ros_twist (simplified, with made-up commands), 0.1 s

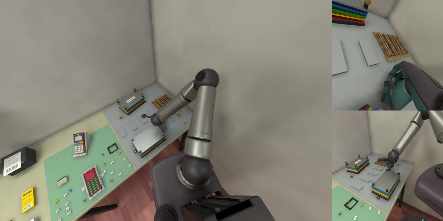R 482 38 867, 0 0 -100, 86 -51 0, 4, tips 18 32 107, 19 60 108, 7 43 65, -10 41 58, -21 41 53. Base. Camera 15 132 1638, 58 -17 -80, -28 -96 0

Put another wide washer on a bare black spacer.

twist: {linear: {x: -0.032, y: 0.002, z: 0.240}, angular: {x: 0.00, y: 0.00, z: -0.47}}
gripper: {position: 0.000}
thumb: {thumb_x: 0.000, thumb_y: 0.000, thumb_z: 0.000}
index: {index_x: 0.000, index_y: 0.000, index_z: 0.000}
middle: {middle_x: 0.000, middle_y: 0.000, middle_z: 0.000}
ring: {ring_x: 0.000, ring_y: 0.000, ring_z: 0.000}
little: {little_x: 0.000, little_y: 0.000, little_z: 0.000}
cmd_vel: {linear: {x: 0.000, y: 0.000}, angular: {z: 0.00}}
